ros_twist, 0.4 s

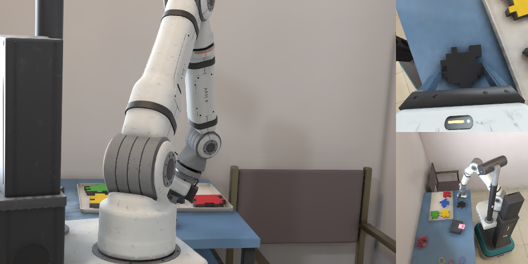R 252 350 797, -37 20 -91, 48 88 0, 96. Base. Camera -353 -1114 1278, 42 89 -16, 91 -42 5

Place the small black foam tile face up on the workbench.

twist: {linear: {x: 0.028, y: -0.005, z: 0.028}, angular: {x: 0.00, y: 0.00, z: -0.37}}
gripper: {position: 0.096}
cmd_vel: {linear: {x: 0.000, y: 0.000}, angular: {z: 0.000}}
